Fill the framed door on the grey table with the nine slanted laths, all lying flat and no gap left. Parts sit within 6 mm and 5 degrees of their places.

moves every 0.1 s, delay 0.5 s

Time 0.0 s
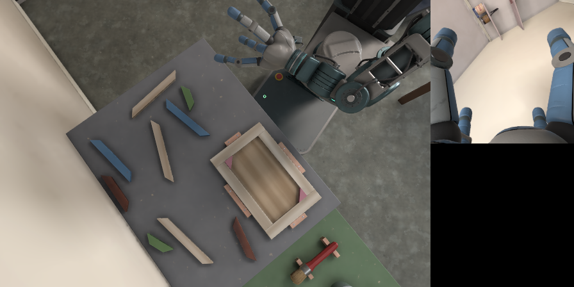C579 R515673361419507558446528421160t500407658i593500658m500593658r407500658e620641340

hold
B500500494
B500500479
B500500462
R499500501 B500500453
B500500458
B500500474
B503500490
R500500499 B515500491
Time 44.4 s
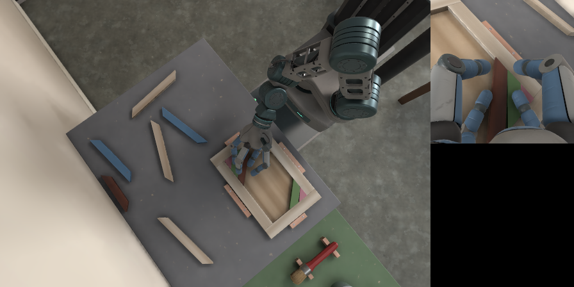C579 R525745278474562425422533554053t500464657i536500658m500536657r464500658e577648335

R497500499
R496500497
hold
Rr501500499
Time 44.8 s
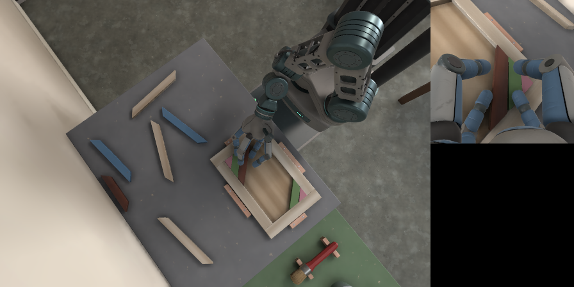C579 R527745286474562426422532554053t500464657i536500658m500536657r464500658e576646336

hold
hold
R501500500
R502498500
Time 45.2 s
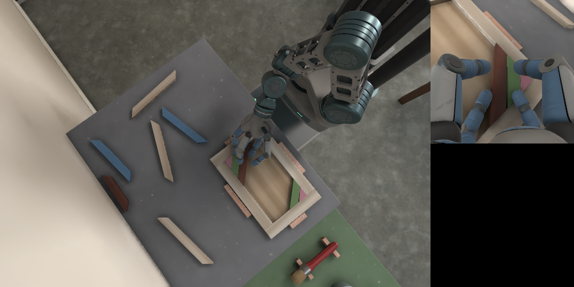C579 R526745286474562425422533554053t500464657i536500658m500536657r463500658e574646336

R501491500r502500500
R497484500500502500500r501500500e515495495
R485483499499507499500e515496495
R473485498499513498500e509497492
R463489498498517498500e501497490
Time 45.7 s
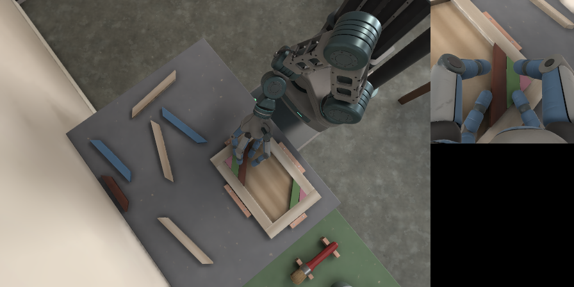C579 R526745286474562426422533554053t500464657i536500658m500536657r463500657e574646336

R459492499498519498500e496498490
R459495499498519498500
R458497499498520498500
R458498499498520498500
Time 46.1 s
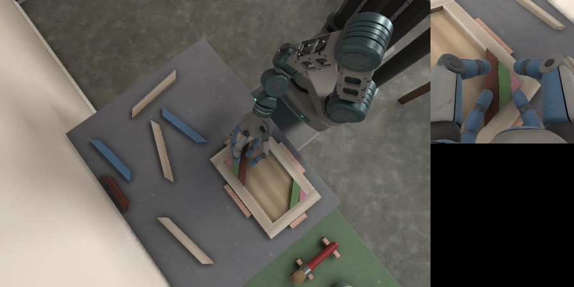C579 R522739286470561427427534559053t500464657i536500658m500536657r465500657e579645334

R458499499498520499500
R458500500498520499500
R459500500498520499500
R458500500497520499500
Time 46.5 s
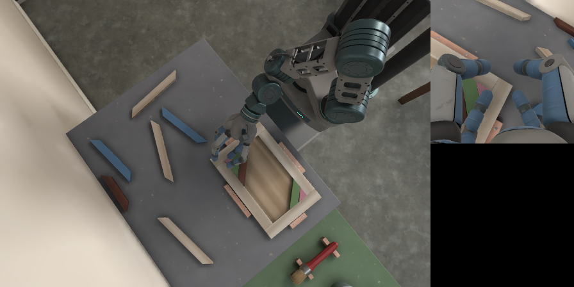C579 R502735285451561437449539577053t500464657i536500658m500536657r465500657e577644329

R459500500497520500500
R458501500498520500500
R459500500498520500500
R459500500498520500500
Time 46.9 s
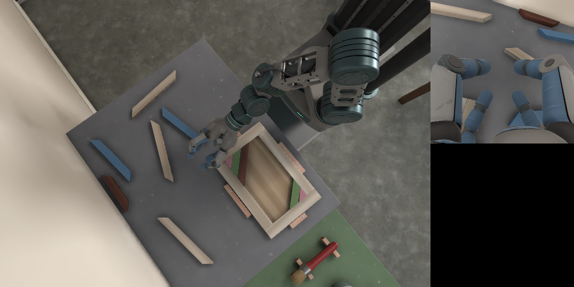C579 R486735285439561449471542586053t500464657i536500658m500536657r465500657e573644325

R459500500497520500500
R459501499497521500500
R459501500498521501500
R459501500498520501500
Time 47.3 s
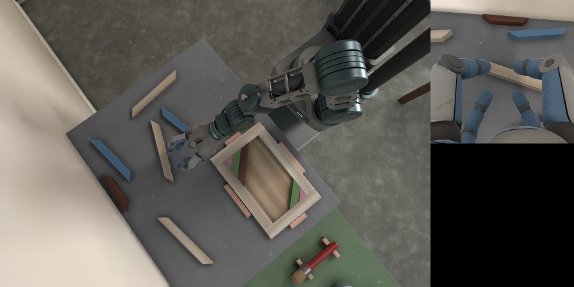C579 R468735285427560466496546589053t500464657i536500658m500536657r465500657e567646320

R459502501498520501500
R459503500498520501500
R459504500498520501500
R459504500498520502500
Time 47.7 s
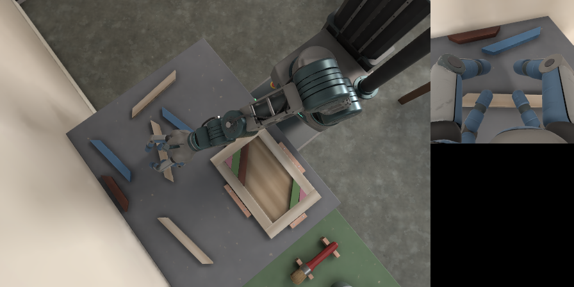C579 R451735285421559485522550584053t500464657i536500658m500536657r465500657e557650312

R460505501498520502500
R463506500498518502500
R466507500499516502500
R471507500499514502500
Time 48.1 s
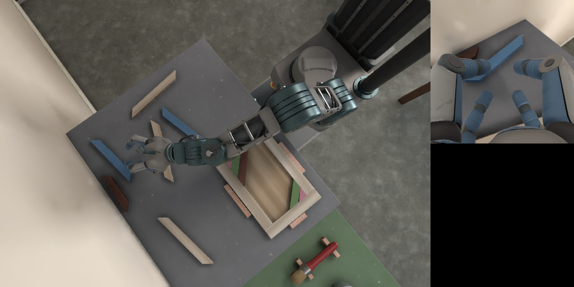C579 R433735285419558506544553572053t500464657i536500658m500536657r465500657e545659302

R477508500499511502500
R486509500499507501500
R492509500500503501500
R497505499500501501500
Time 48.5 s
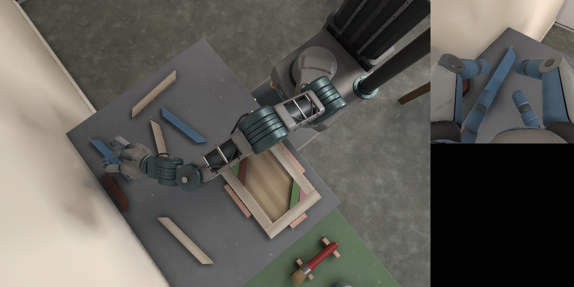C579 R417737285422557527561557556053t500464657i536500658m500536657r465500657e529674292

hold
hold
hold
R499508500t500498500i502500500m500501500r498500500
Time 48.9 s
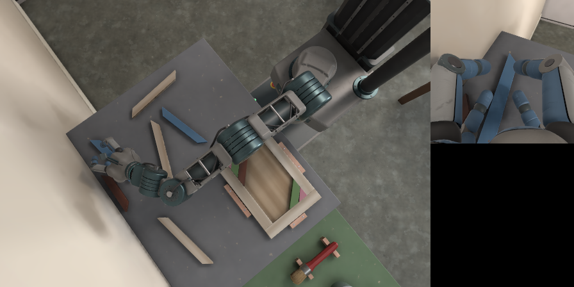C579 R409741285426557537567558545053t500464657i536500658m500536657r465500657e516689288

R498515500501500500500t500501500i499500500m500499500r501500500
R498517500i499500500r501500500
R499514501t500506500i494500500m500495500r505500500
R500509501m500490500
Rt500505500i495500500m500496500r504500500
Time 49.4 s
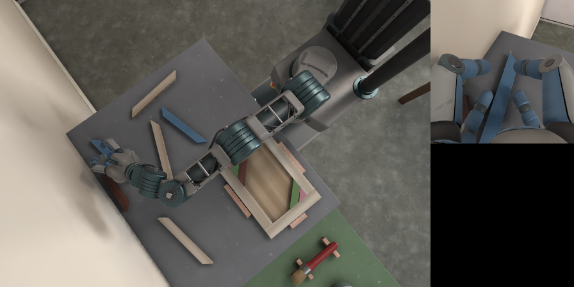C579 R408742285426556537567559545053t500464657i536500658m500536657r465500657e515692288

R500502500t500505500i494500500m500495500r504500500
Rt500501499i497500499m500498499r502500499
Rt500503499i494500498m500493498r506500498
R500500500t500505497i491500495m500489495r510500496
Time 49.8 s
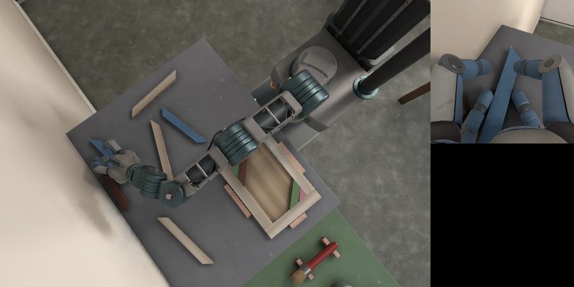C579 R408748285426556538567558546051t500465658i535500658m500535657r466500657e514696287

Rt500506498i490500496m500488495r511500496
Ri493500497r511500496
Rm500489496
hold
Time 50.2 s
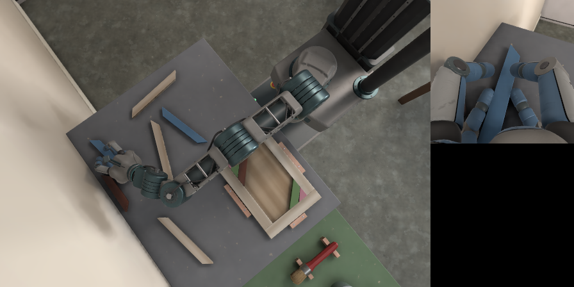C579 R408749285426556538567558546040t500471657i528500658m500531658r469500657e514696287

hold
hold
hold
hold
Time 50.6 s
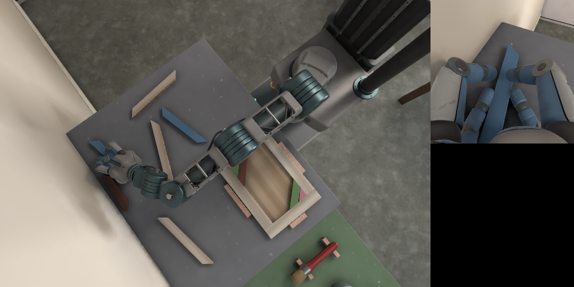C579 R408749285426556538567558546033t500476655i519500653m500529657r470500657e514696287

hold
R500499500
R500492500
R501482500500499500500
R508473499500496500500
R516467498500492500500
R527471496500487500500e540452510
R535479497500484500500e549451517
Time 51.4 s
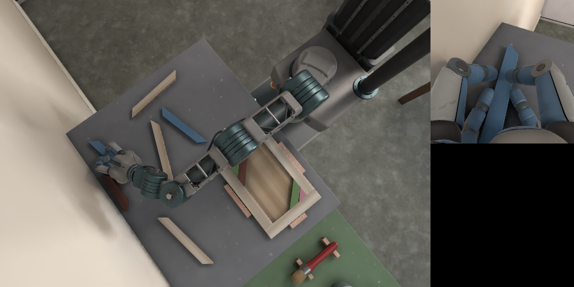C579 R408749285426556538567558546032t500477655i518500653m500528657r470500657e514696287

R540486497499482500500e548455521
R540490497499481499500
R540494498500481499500
R539497497500481499500
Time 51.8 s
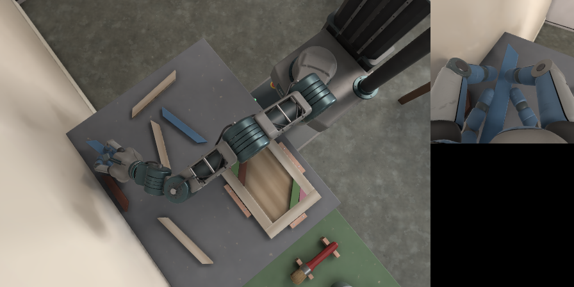C579 R412737284423555531563558551032t500477655i518500653m500528657r470500657e520685288

R539498497500481499500
R539499497500481499500
R539500497500481500500
R538501497500481500500
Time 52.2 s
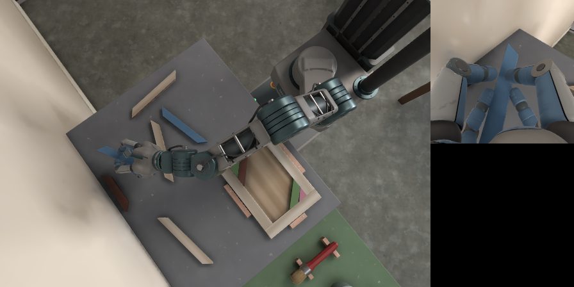C579 R428731282417555509547559566032t500477655i518500653m500528657r470500657e540666297

R537501497500481499500
R537501496500481499500
R537501496500481499500
R538501497500480499500
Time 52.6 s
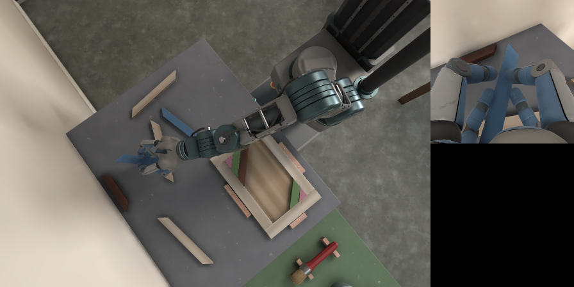C579 R446730280418555486526559576032t500477655i518500653m500528657r470500657e554655307

R537501497500480499500
R537501496500480500500
R537501496500480500500
R537501496500480499500
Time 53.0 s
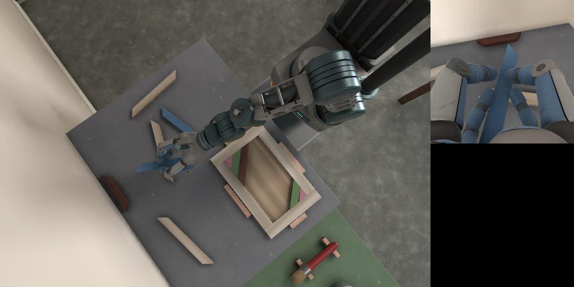C579 R465730277426555461502559581032t500477655i518500653m500528657r470500657e565647317

R537501496500480499500e503502512
R537502496500480500500
R538502496500480500500
R537503496500480499500
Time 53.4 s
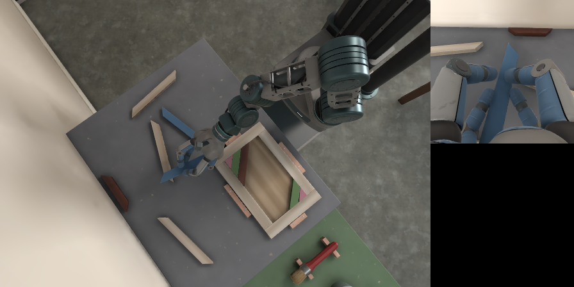C579 R482730275440555442479559578032t500477655i518500653m500528657r470500657e569645323

R537504496501480499500
R537504496501480499500
R537505496500480499500
R538506496500480499500
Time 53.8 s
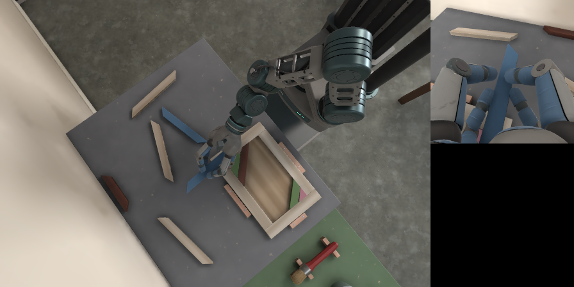C579 R499730273458554428458559569032t500477655i518500653m500528657r470500657e571646328

R538507496500479499500
R538509496500480499500
R535511496500481499500
R532512496501483500500
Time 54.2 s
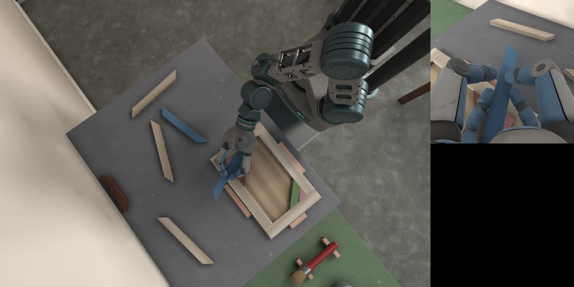C579 R515731271479555419441559555032t500477655i518500653m500528657r470500657e570646330

R525515497501486500500
R519517498500489499500e491511503
R510515499500494499500e490510502
R505512500e493506501
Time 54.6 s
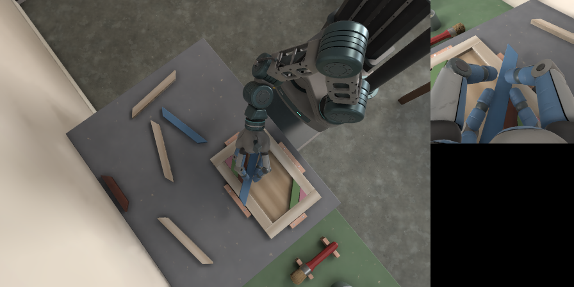C579 R532734269503554416428560536032t500477655i518500653m500528657r470500657e568648331

R500507500
hold
R500500501
hold
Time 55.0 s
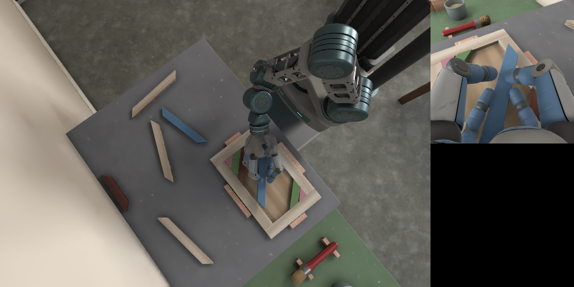C579 R541740268516554418424560525032t500477655i518500653m500528657r470500657e565651332

R500500500
hold
R499503499
R499509499
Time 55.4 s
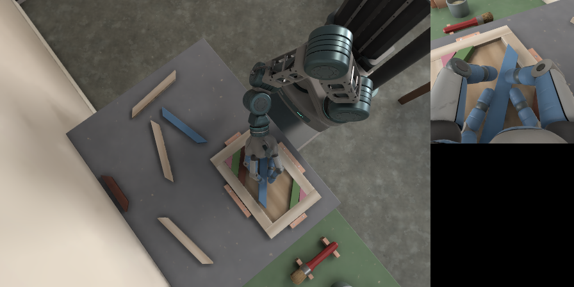C579 R541742268516555418424560525032t500477655i518500653m500528657r470500657e563652332

R500512498501501499500
R500511498
R501507499t500499500i501500501m500491497r509500497
Rt500495501i507500502m500497498r505500498
R501502496500500501500t500489502i515500504m500506500r497500500
R501500491500500506500t500488503i516500504m500509501r495500501
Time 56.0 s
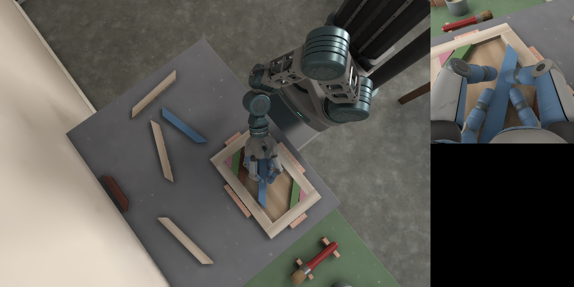C579 R541745268516555418424560525032t500477655i518500653m500528657r470500657e561654332

R502498486500500511500m500509501
R503496485500500513500t500496501m500507501r497500500
R503495486501501513500m500503500
R502496486501501513500m500501500
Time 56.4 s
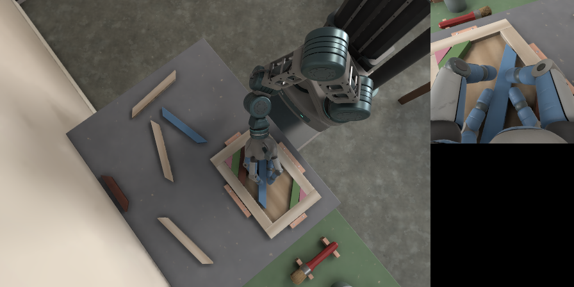C579 R541746267515556419423558526034t500474655i521500654m500527657r468500657e562654332

R500497492501501511500i501500500m500499500
R494498503
R490499512
R487500515r501500500
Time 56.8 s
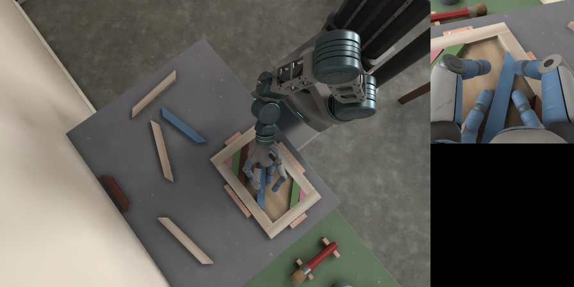C579 R542745262505559419415545527053t500464658i535500658m500537657r464500658e568651329

R487500516
R487500517
R489500516
R491500513
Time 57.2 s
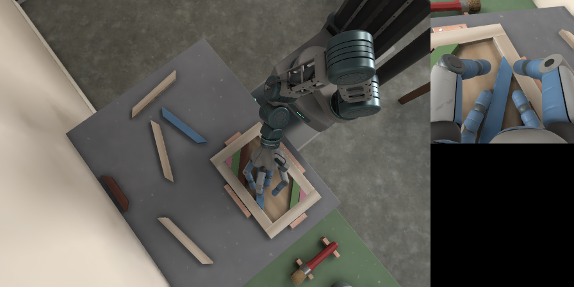C579 R540744260497560420410534528053t500464658i536500658m500536657r463500657e574649327

R493500510
R495500508
R497500506
R498501505
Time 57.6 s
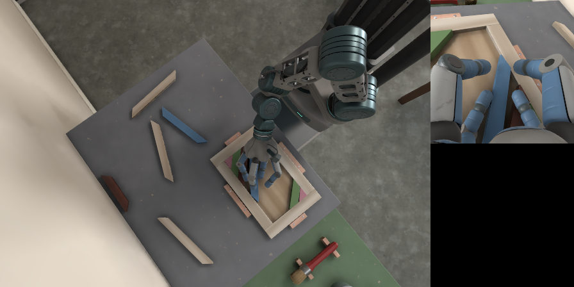C579 R535745267497560420410534528053t500464658i536500658m500536657r464500657e570650330

R499501504
R500500503e503502503
R500500503
hold
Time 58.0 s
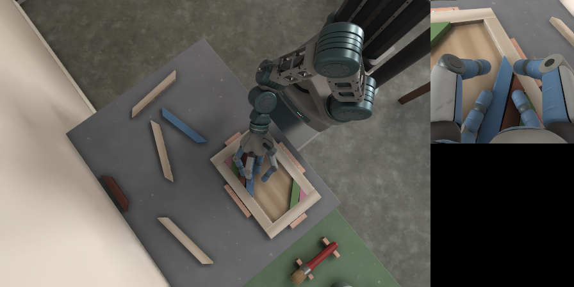C579 R533744271497560420410534528053t500464658i536500658m500536657r464500657e569650332

hold
R500500500
hold
R500500500
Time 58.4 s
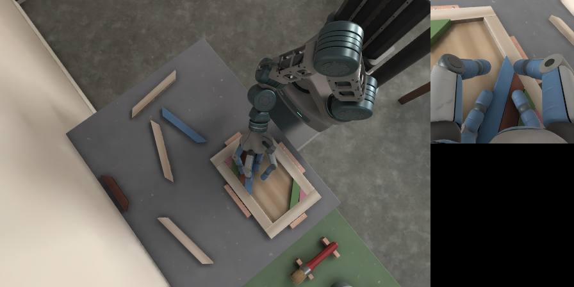C579 R532745273497560420410534528053t500464658i536500658m500536657r464500657e569651334

R502500500r499500501
R503498500
R501491500
R496484499500501500500
R482482498500504499500r501500499
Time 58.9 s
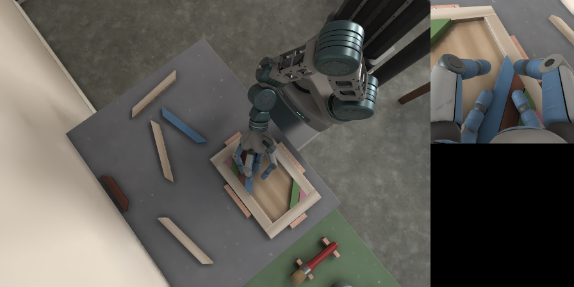C579 R532745273497560420410534528053t500464658i536500658m500536657r464500657e569651334

R467484496499508497500
R454488495498512496500
R448492495498514497500
R446495496498514497500
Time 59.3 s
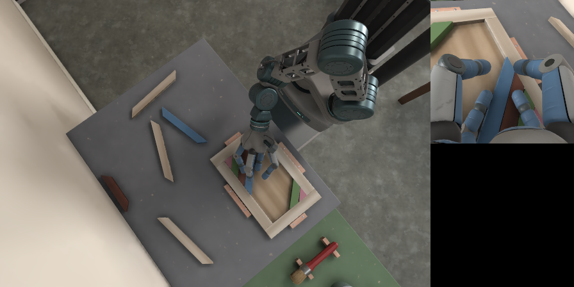C579 R533742273497560420410534529053t500464658i536500658m500536657r463500658e571650334

R445498496498514497500t500506500i494500500m500494500r505500500
R445499495497515497500t500513500i488500500m500488500r511500500
R446500495497515497500i488500500m500488500r511500500
R446500495497515498500t500502500i495500500m500495500r505500500
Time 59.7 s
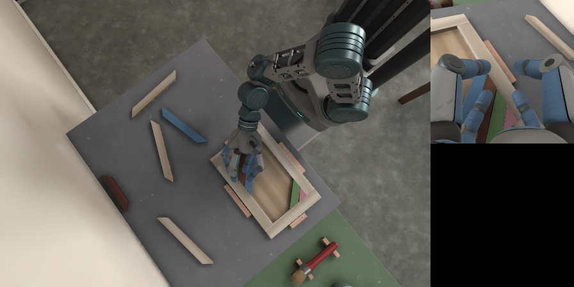C579 R515736271487559420418539542053t500464658i536500658m500536657r464500657e566649330

R445500496497515498500t500504498i493500498m500494498r506500498
R445500496497515498500t500503500i496500500m500496500r504500500
R445500496497515498500t500504499i496500499m500496499r503500499
R446501496496515498500t500505499i494500498m500494498r506500498
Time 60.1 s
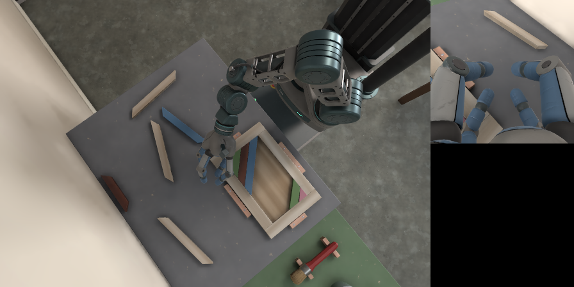C579 R494735269476558422428544554038t500472658i529500658m500529658r470500657e558651329

R446501496496515498500t500501500i500500501m500499500r501500500
R445501496496515498500t500502499i497500499m500497499r502500499
R445502495496515499500t500503499i494500498m500494498r505500499
R446503495496516499500t500500501i499500500m500501501r499500501e479518488
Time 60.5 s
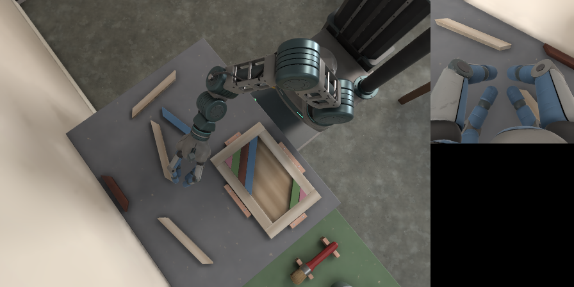C579 R471735267462556426443549566026t500477657i522500657m500523657r477500657e547655326

R447504496497516499500t500502499i496500498m500497499r503500499
R450505496497514500500t500497501i505500502m500505502r497500502
R453507497497513500500t500498501
R462508498497511500500
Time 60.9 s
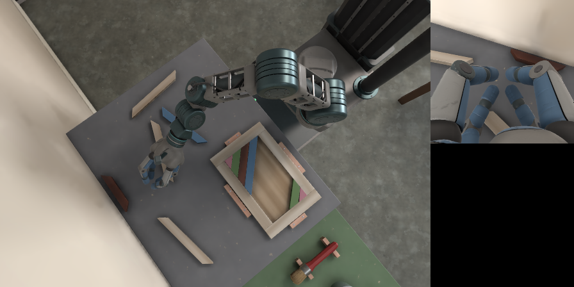C579 R447735264450554432459555573021t500480656i520500657m500520656r480500656e536659322

R471509498498509500500m500502501
R482510499499506500500
R491510499499503501500
R498506499
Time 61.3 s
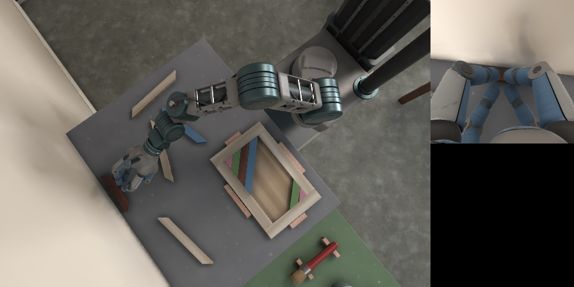C579 R425737262438552441476559577019t500480656i518500656m500519656r481500656e525667318

hold
hold
R496505499
R493509497
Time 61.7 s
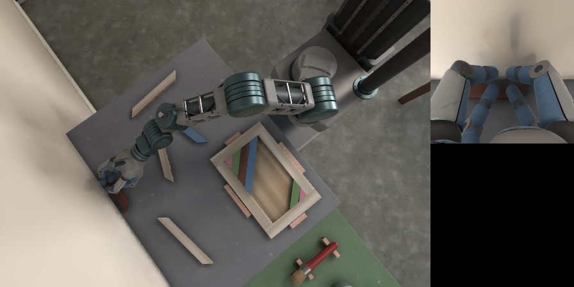C579 R414740262432551447485561578024t500479658i521500657m500522657r479500657e518673314

R492512496501501499500
R494512496
R497510498
R499508500
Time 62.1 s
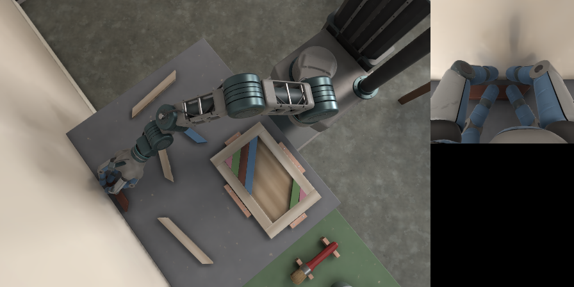C579 R413741262431550447485562577024t500479658i521500657m500522657r479500657e518674314

R502503502500502500500
R505502503501504499500
R509502506501508499500r498500501
R513502507501511498500m500502501
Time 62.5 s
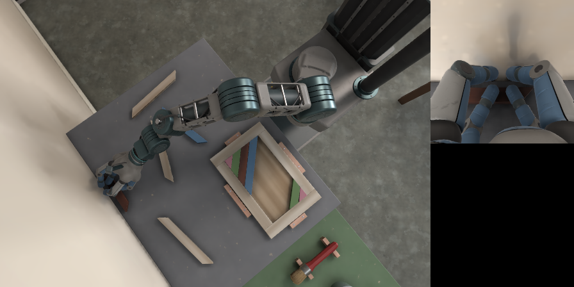C579 R411746260431551448486561578024t500479658i521500657m500522657r479500657e515678313

R517502508502514497500
R519502509502517496500
R522502508502519496500m500503501r497500501
R523502507502520496500
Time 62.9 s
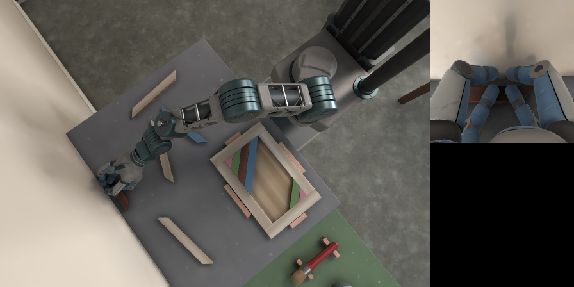C579 R411747261429551451489561579023t500479658i521500657m500520657r480500657e515678312

R524502505502520496500m500503502
R523502504501519496500m500504502r496500501
R521502503501518496500
R519502501501516497500r496500502
